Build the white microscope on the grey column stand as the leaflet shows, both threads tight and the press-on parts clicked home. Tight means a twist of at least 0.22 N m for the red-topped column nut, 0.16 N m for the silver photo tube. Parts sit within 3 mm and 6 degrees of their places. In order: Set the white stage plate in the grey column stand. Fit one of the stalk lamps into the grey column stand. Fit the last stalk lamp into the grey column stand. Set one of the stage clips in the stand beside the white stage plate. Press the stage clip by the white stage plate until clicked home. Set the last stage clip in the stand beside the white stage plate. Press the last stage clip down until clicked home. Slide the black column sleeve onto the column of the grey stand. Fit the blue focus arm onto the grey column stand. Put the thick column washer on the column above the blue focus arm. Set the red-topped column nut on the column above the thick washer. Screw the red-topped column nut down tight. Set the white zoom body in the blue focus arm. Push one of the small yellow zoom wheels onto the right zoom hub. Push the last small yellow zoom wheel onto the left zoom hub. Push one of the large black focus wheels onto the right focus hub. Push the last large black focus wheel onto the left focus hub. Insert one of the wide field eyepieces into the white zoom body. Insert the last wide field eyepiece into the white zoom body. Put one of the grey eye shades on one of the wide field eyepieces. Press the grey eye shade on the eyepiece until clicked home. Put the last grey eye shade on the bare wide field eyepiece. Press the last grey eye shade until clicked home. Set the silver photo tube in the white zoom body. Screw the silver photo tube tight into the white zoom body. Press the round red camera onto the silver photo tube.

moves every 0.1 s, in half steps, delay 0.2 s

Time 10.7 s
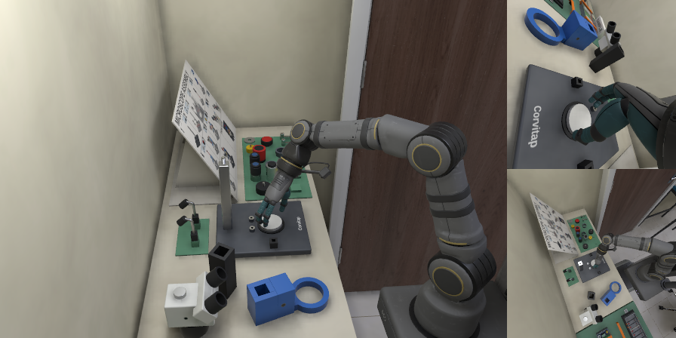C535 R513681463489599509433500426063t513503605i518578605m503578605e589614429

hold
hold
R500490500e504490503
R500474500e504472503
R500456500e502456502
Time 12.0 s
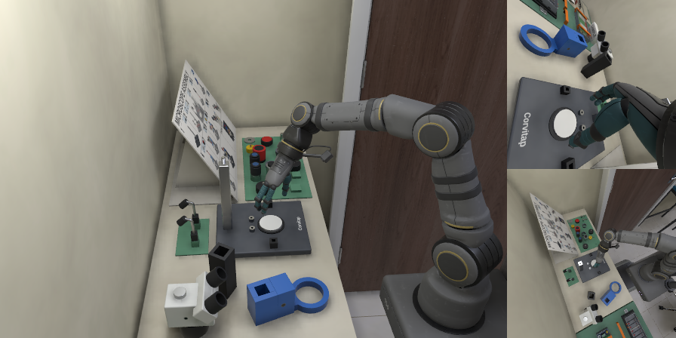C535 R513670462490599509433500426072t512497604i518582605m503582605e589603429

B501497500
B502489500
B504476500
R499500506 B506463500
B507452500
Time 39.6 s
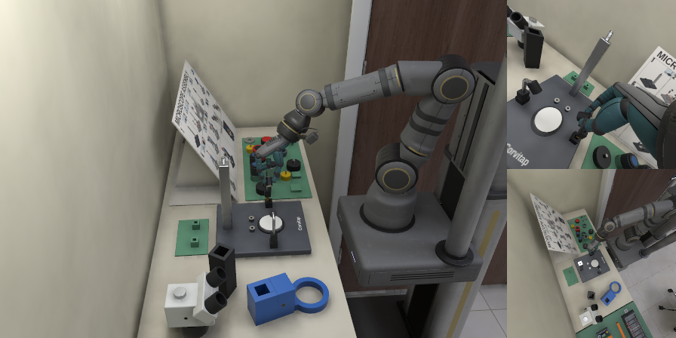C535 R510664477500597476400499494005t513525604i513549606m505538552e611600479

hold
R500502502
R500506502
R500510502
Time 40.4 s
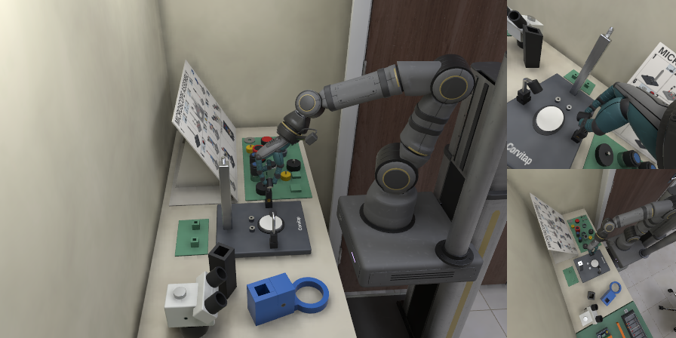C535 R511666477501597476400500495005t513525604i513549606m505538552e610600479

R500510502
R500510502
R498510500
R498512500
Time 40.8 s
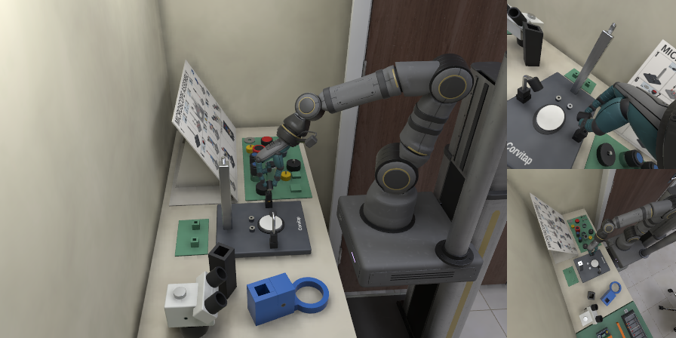C535 R511668477501597476400500495005t513525604i513549606m505538552e610600480

R498510500
R500508502
R498500502
hold
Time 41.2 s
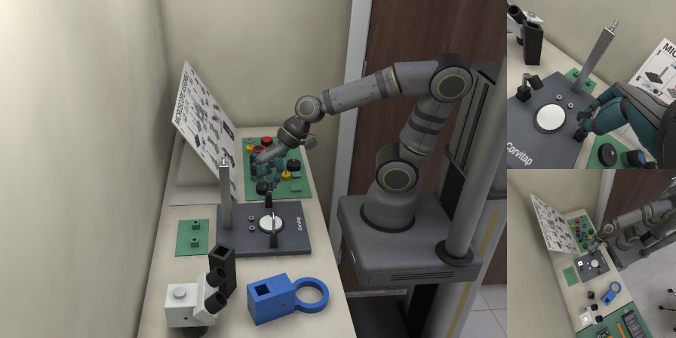C535 R511669477501597476400499495006t513525604i513549606m505538552e609600480

hold
R500500500
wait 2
Rt500508498i501492498
R500498502t500501500i500499500
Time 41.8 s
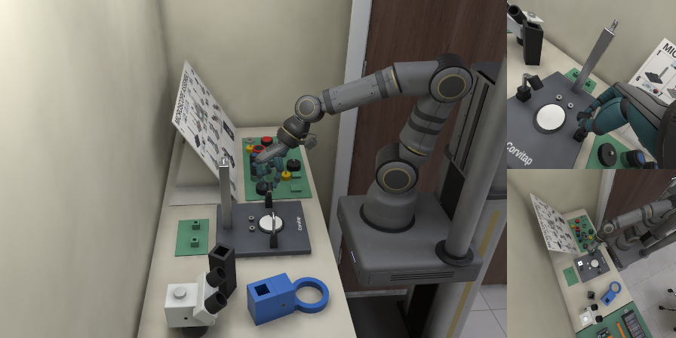C535 R511669477501597476400500495006t513525604i513549606m505538552e609600480

Rt500499500i500501500
R497496504t500498500i500501500
R499478508t500498500i500502500
R498458512t501498500i500502500
R499442514t500493500i499510499m500500502
R497444514t500493500i500510499m500499506
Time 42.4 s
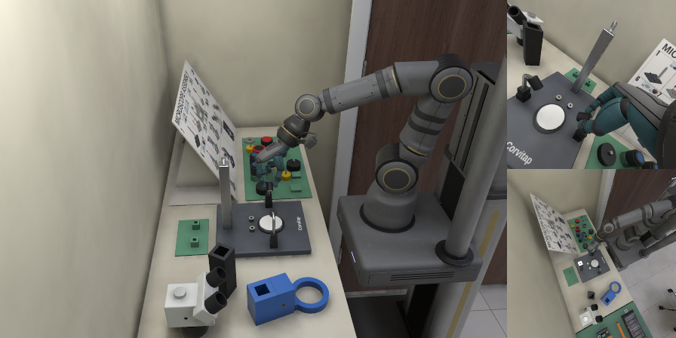C535 R511667478501597476400500495009t513522605i513551606m505538552e610600480

R498462512t500496500m500499504
Ri500504500m500499506
Rm500500505
hold
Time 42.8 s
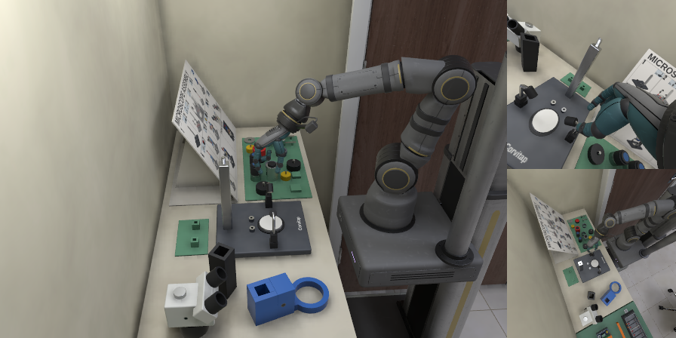C535 R511658480501597476400500495019t513517605i513561605m505537557e611600479

hold
Rt500499500i500501500m500500502
Rt500494501i501508501m499501510
Rt500484501i503517501m498512529
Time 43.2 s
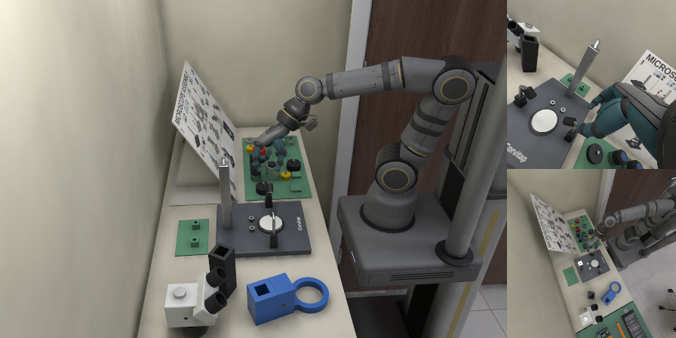C535 R511658480501597476400500495020t513517605i513562605m505536562e611600479

Rt500477499i506523499m499537540
Rt500479498i505519498m500546533
Ri505511498m502541515
Rm502523502
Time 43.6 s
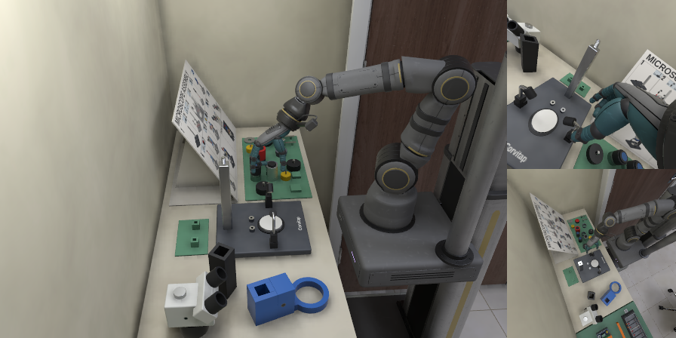C535 R511658480501597476400500495066t513496605i518585605m504566603e611600479

Rt500498499m501511499
hold
hold
R503504519502496500500t500509501i500495501m500494500
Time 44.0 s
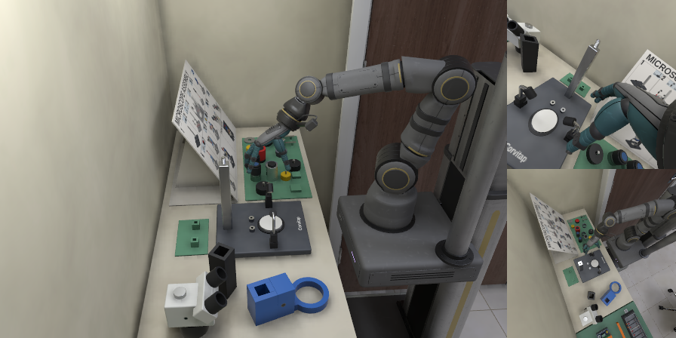C535 R511658480501597476400500495081t513490603i520589604m506589605e611600479

R505508540504492503500t500515501i500489501m500488500
R509512569506486503500t500516501i500487500m500488500
R514514588507482505500t500514501i500489500m500488500
R515514603509476506500t500513500i500489500m500488500
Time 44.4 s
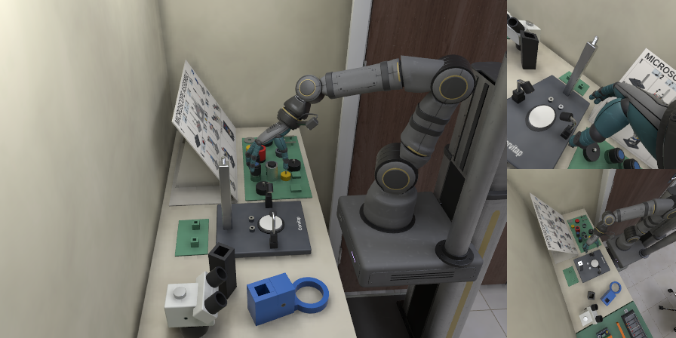C535 R512659486501597477400499491064t513503604i520578606m505579605e611600480

R518514609511472504500t500513500i500488500m500488500
R518514611513470505500t500512500i500489500m500488500
R518514611513470505500t500503500i500489500m500488500
R518512611513470505500t500503500i500495500m500495500
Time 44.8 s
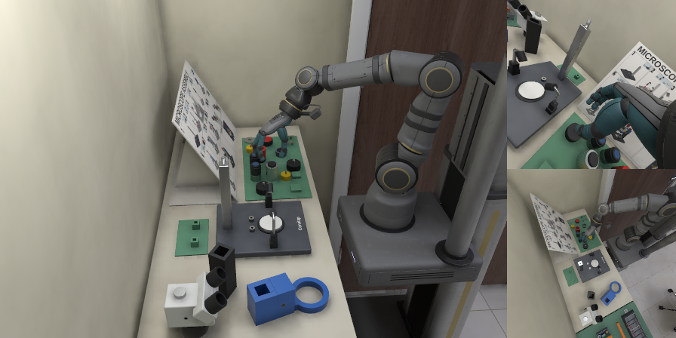C535 R515661505501599483403496475035t513517605i520564605m505565605e605598484

R517512613514470503500t500500499m500498500
R517512613514470503500t500505499i499498499m500499499
R518514611514470503500t500501500i500498500m500498500
R520514612512472502500t500501500i500498500m500498500
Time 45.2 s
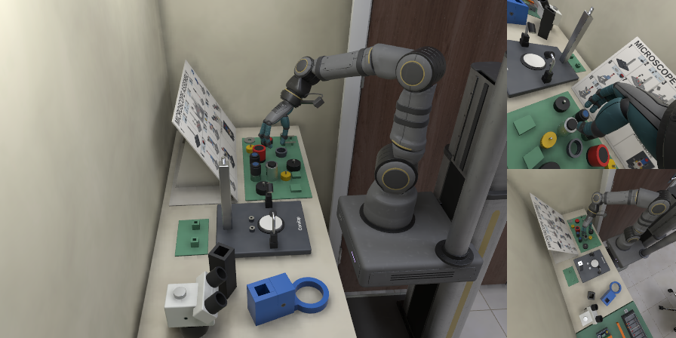C535 R518664525500600491410496457026t513520604i520559605m505559605e593598490

R518514611512474502500t500506499i500496499m500496499
R518516611510478500500t500501500i500499500m500499500
R518518611508484500500i500501500
R518522611506490499500
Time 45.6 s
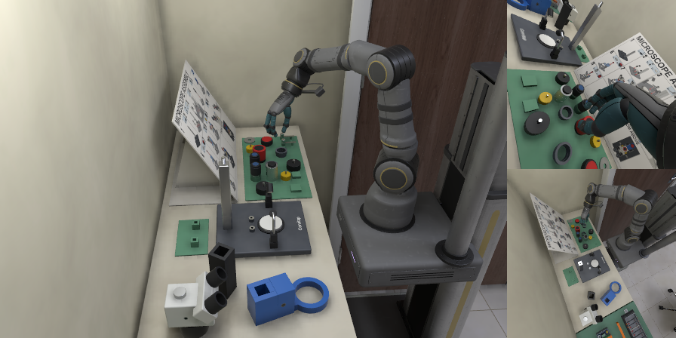C535 R521666545500600498418498443019t513524604i520555605m505556605e578600498

R518526609
R516532607
R516540599
R513548580
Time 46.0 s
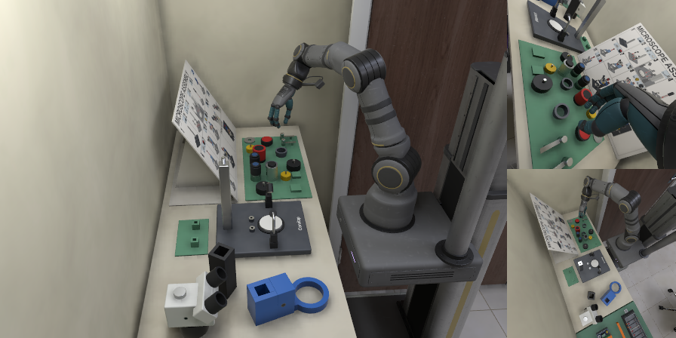C535 R524670565500600500421500439022t513522604i520557605m505557605e567608511

R510554555
R505552529t500499500
R502544513
R498528502
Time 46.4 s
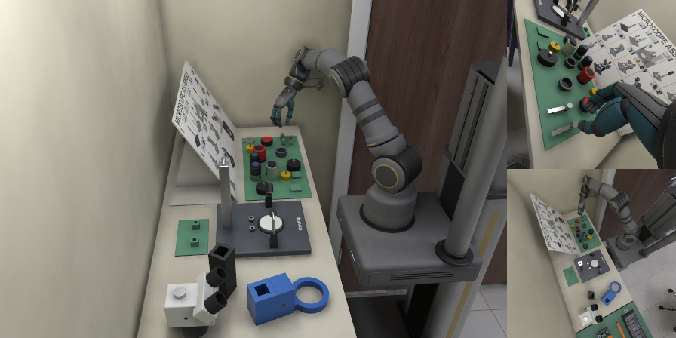C535 R526680576500600500421500439022t513522604i520557605m505557605e564616521

hold
hold
hold
hold
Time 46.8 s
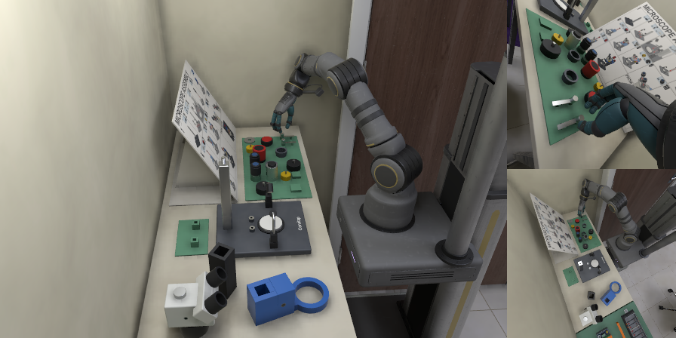C535 R526683576500600500421500439023t512521604i520557605m505557605e563617521

hold
R500500498
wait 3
R500520502
R498538502498498500500t500502500i500498500m500497500
R498536502t500504500i500496500m500495500
R498518502i500496500m500495500
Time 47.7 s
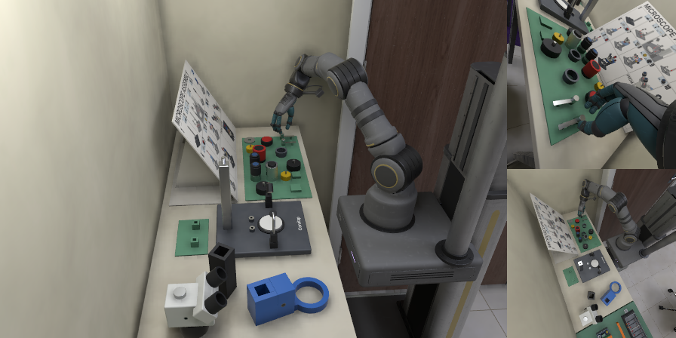C535 R526687576500600500421500439021t513522604i520557605m505555605e563618522

Rt500504500i500496500m500495500
R500500500t500503500i500496500m500495500
Rt500503500i500496500m500495500
Rt500503500i500495500m500500499
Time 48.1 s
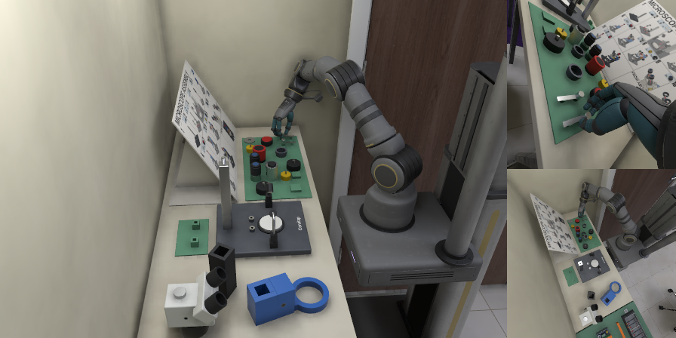C535 R526689577500600499421500439012t513527604i520552605m506550606e562619523

Rt500504500i500495500m500501499
Ri500495500
Rt500504500
Rt500502499i499498499m500497499
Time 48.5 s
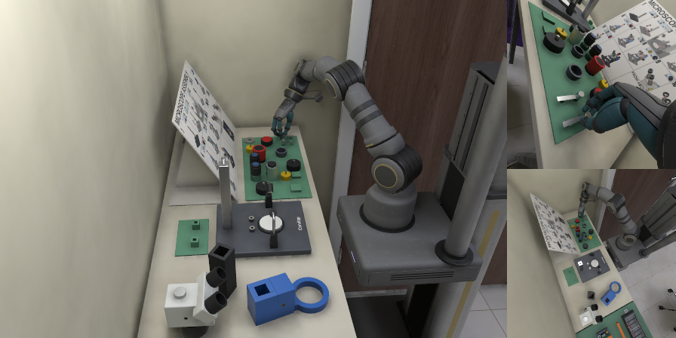C535 R526689577500600499421500439008t513529604i520548606m506552605e562619523

Rt501506498i499497498m500495498
Rt501509497i499496498m499493498
Rt501509497m499494498
Rt501509497i499496499
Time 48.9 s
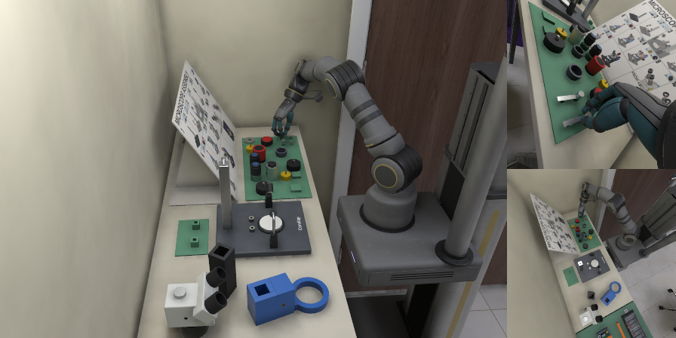C535 R526689577500600499421500439005t513531604i520546605m505550605e562619523

Rt500506498i499498499m500496498
hold
Ri499497499
hold
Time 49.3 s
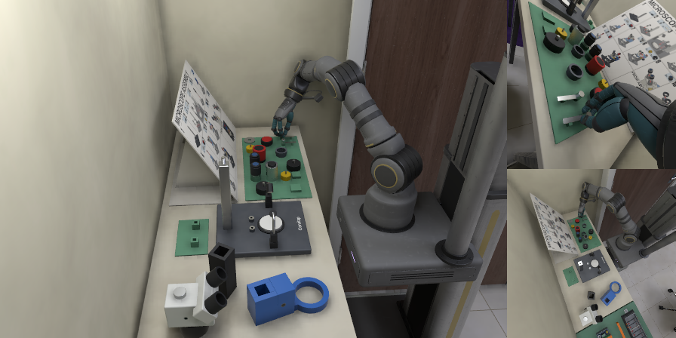C535 R526689577500600499421500439005t513531604i520546605m505550605e562619523

hold
R502472498
R506440491
R512406470
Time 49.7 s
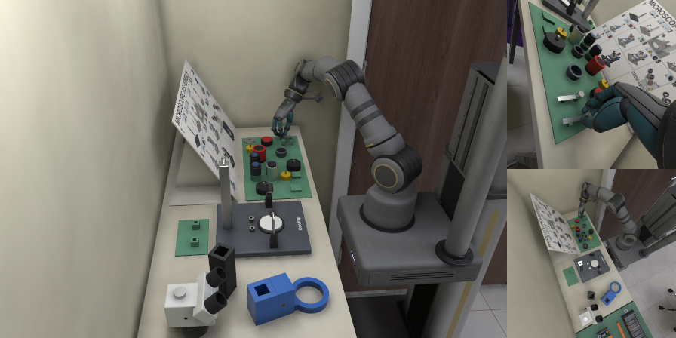C535 R526688577500600499421500439005t513531604i520546605m505550605e562618523

R515388442
R511386408500500502500
R506396385t500508498
R497412367t500509497i499496499m500495498
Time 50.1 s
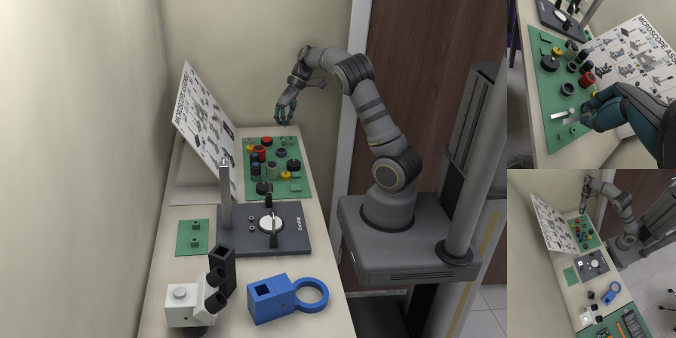C535 R529670568500600500421500439005t513530604i520546605m505550605e569609513

R490426358
R484442350t500509497m500494498
R478454347
R475466345i499496498
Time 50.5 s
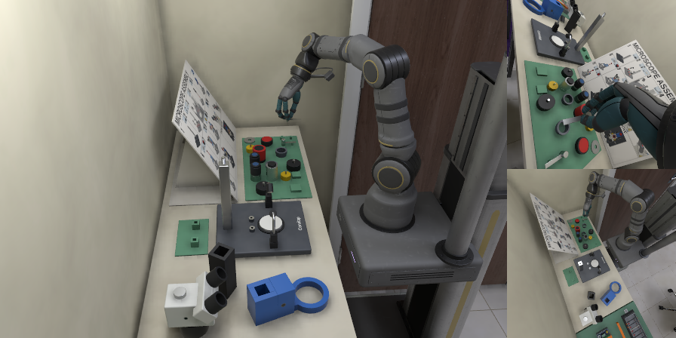C535 R528656544499600500421499439005t513531604i520546605m505550605e585599495

R469474343
R465486343
R461494342
R458506343
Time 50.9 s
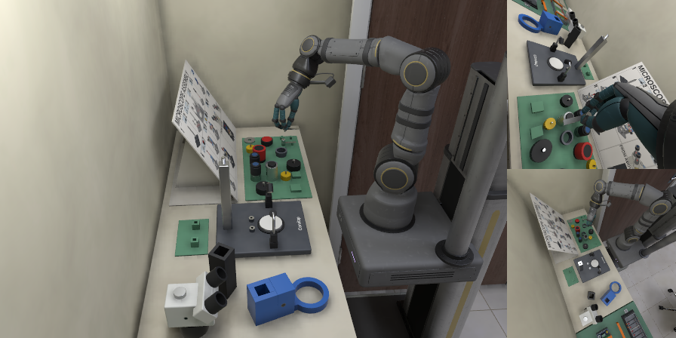C535 R523651517499600500421500439004t513531604i520546605m505550605e602598486

R454516345498500502500
R451530348
R448540354
R445556359
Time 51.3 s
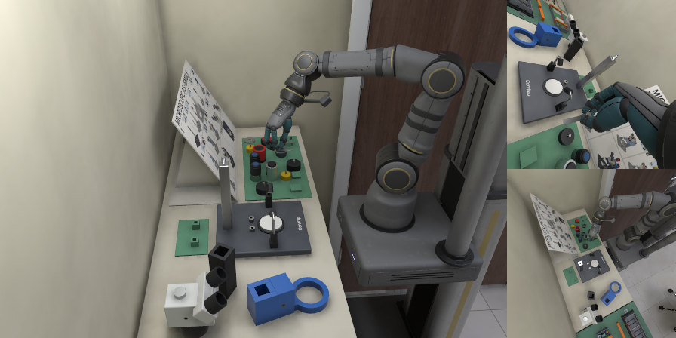C535 R515654486499600500421499439004t513531604i520546605m505550605e608599483

R441570369498500502500
R440590385
R444602408
R458600441
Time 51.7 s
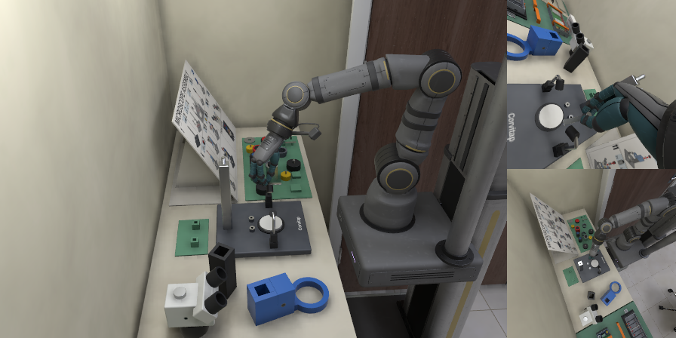C535 R506664466499600500421499439004t513531604i520546605m505550605e601598484

R475584471
R490552490
R496524499
Rt499506498i500498500m500495498
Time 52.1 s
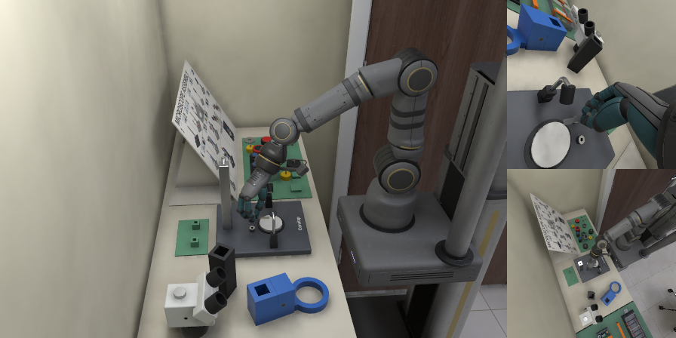C535 R501680458499600499421499439004t513531604i520546605m505550605e589597484

hold
hold
hold
hold
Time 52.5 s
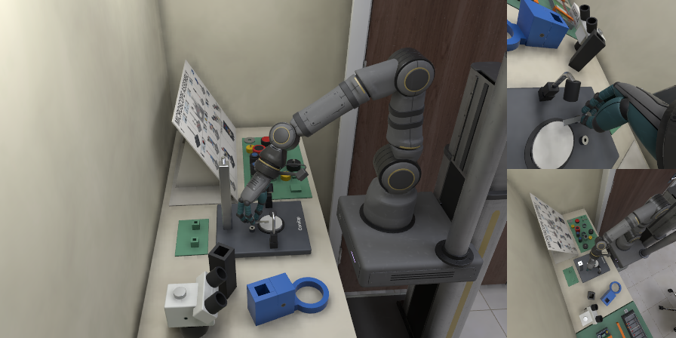C535 R501680458498600499421498439005t512531604i520546605m505550605e589598484

R498504500500498500500
R498506500500496500500
R498508500
R500508500498494500500
R500510502
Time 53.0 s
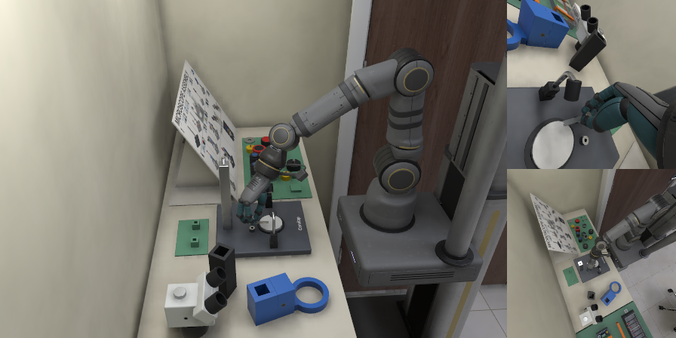C535 R500681458498600499422498438005t512531604i520546605m506550605e588598484

R500510502
R500510502
R500510500
R500510500
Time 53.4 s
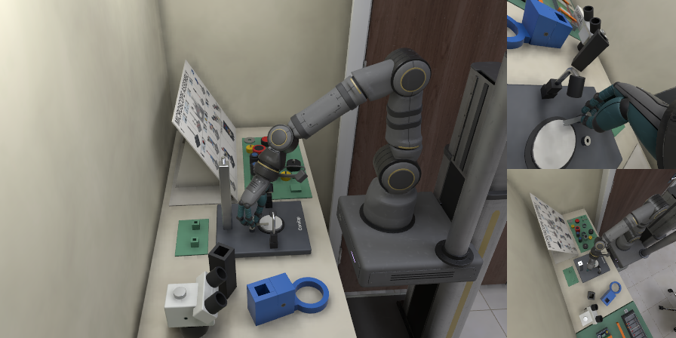C535 R500683458499600498423498436005t512531604i520546605m506550605e587598485

R500510502
R500510502
R498510502
R500500502t500507498m500494498
